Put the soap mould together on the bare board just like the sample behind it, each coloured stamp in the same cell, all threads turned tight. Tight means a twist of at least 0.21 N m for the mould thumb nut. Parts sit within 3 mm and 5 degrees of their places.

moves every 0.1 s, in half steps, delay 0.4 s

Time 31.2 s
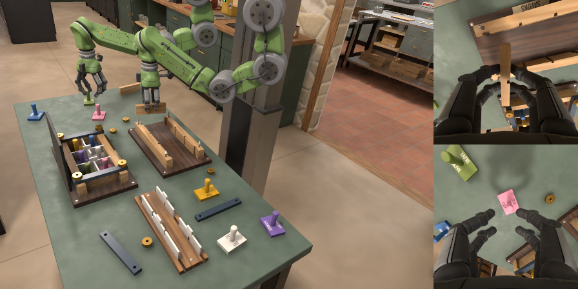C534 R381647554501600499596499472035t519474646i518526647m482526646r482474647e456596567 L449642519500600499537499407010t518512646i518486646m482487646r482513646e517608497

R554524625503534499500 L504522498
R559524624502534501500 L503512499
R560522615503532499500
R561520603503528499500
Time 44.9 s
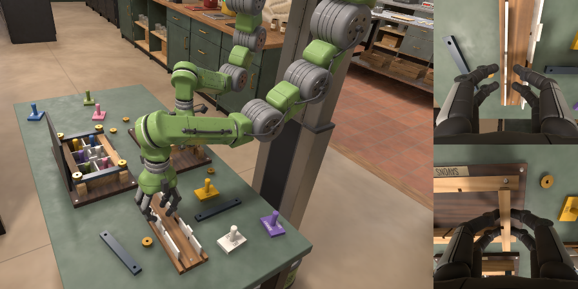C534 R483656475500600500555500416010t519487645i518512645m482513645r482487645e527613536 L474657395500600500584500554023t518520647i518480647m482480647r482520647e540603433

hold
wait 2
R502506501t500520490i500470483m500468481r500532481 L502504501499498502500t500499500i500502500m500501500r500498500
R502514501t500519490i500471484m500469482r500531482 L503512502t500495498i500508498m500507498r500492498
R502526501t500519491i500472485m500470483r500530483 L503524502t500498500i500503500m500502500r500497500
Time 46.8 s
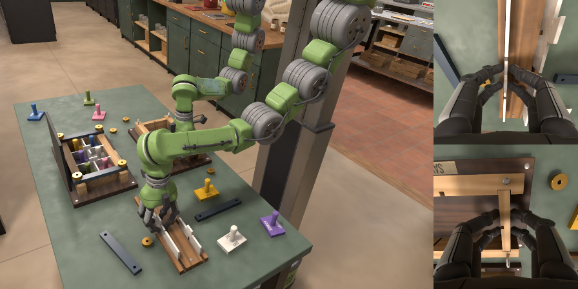C534 R483666475500600500555500416016t519484645i518515645m482515646r482484646e528617537 L474668395500600500583500556006t518511647i518489647m482488647r482511647e541605433

R480444508 Lt500477486i500532479m500532479r500468478
R461448515m500501500 Lt500478487i500531480m500531480r500469480
R431454528500498500500e475462481 Lt500479488i500531481m500530481r500470481e498500499
R408458540e466458479 L502494501e498502499
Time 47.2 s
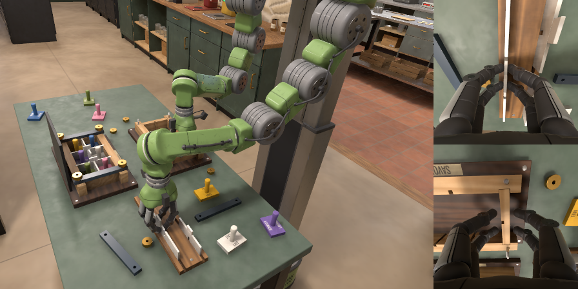C534 R483660475500600500555500416028t519478646i518522646m482522646r482478646e527616537 L474668395500600500583500556002t519509647i518491647m482491648r482508648e541605433

R390464556500498500500 L501480503
R384470569502498501500e451462487 L502464504e498500499
R387476586502496501500 L500446507500504500500
R398484598 L501436513498512499500
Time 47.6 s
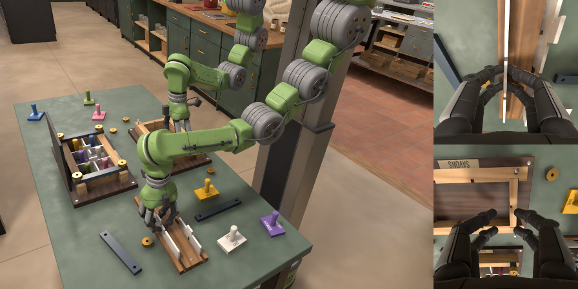C534 R475649478500600499555500417029t519478646i518522646m482523646r482477647e524610534 L474668395500600500583500556000t519507646i518492646m482492646r482507646e541605433

R412494610501498503500 L501430534498528499500
R424504620501498503500 L499430559501548498500
R442516630 L495436590501574498500
R458526635501496503500 L494442614501594498500
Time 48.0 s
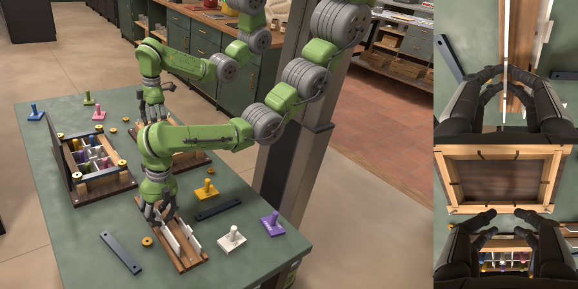C534 R452643491501600500557499418029t519478646i518522646m482523646r482477647e515602531 L474662395499600500584501555000t519507646i518492646m482492646r482507646e541606434

R476540640 L492452627499606497500
R489550639503498502500 L493460630499610497500
R499554624503498502500 L494470631499612497500
R504550602 L494478631502612497500
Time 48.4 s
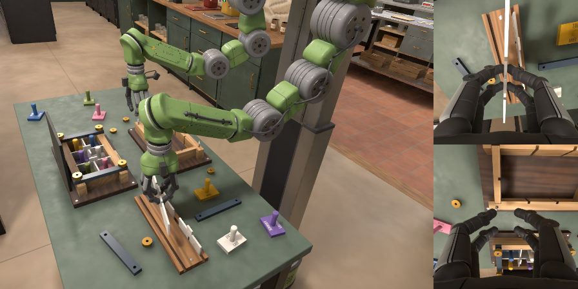C534 R436644515501600499558498419029t519478646i518522646m482523646r482477647e508601535 L473648406499600499597501526000t519507646i518492646m482492646r482507646e542605438

R507536572 L494488628502612497500
R507522543 L494494628501612498500
R505510518 L494502628501612498500
R506504506 L494508628501610498500
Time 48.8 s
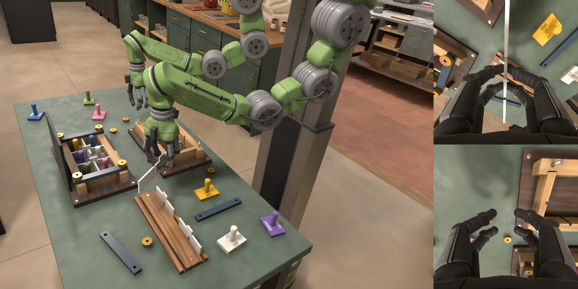C534 R433653542501600499560499420029t519478646i518522646m482523646r482477647e508604541 L471640431499600498588500453000t519507646i518492646m482492646r482507646e543602449

L495516626501608498500
R503498499 L495520626503608499500
L494524624502608501500
L496526618502602501500
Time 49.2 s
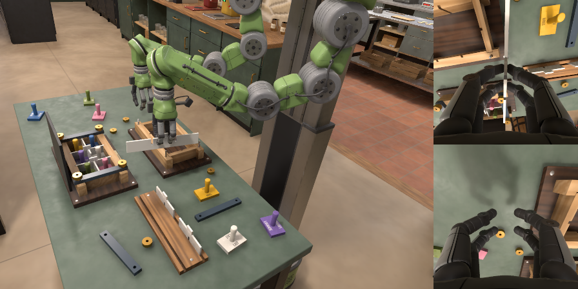C534 R433659553500600499560499420029t519478646i518522646m482523646r482477647e509606544 L469639458500600499528499404000t519507646i518492646m482492646r482507646e543599459

L498528597502584501500
L497526573502562501500
L498526542502536501500
L501524520502518501500
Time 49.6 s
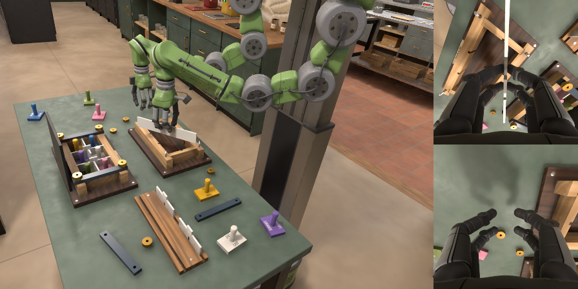C534 R433659553500600500560500420029t519478646i518522646m482523646r482477647e510606544 L468643483500600499454499411000t519507646i518492646m482492646r482507646e541598468

L503522502
L503518499
L501512498
L503506499502500501500
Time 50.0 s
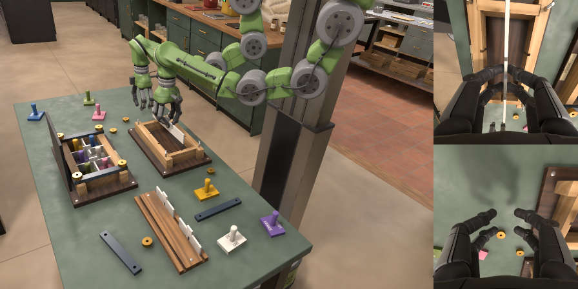C534 R433659553500600500560500420029t519478646i518522646m482523646r482477647e510606544 L467649500501600499418500442000t519507646i518492646m482492646r482507646e539597475

hold
hold
hold
hold
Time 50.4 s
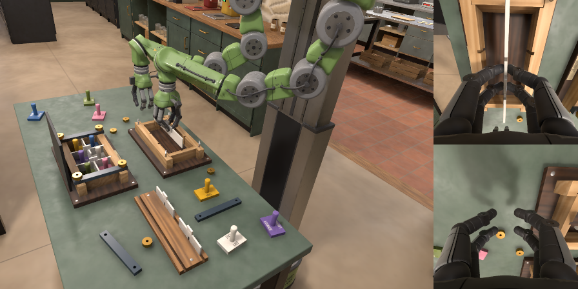C534 R433659553500600500560500420029t519478646i518522646m482523646r482477647e510606544 L467653500500600499417500444000t519507646i518492646m482492646r482507646e539599475

hold
R504498498
hold
hold
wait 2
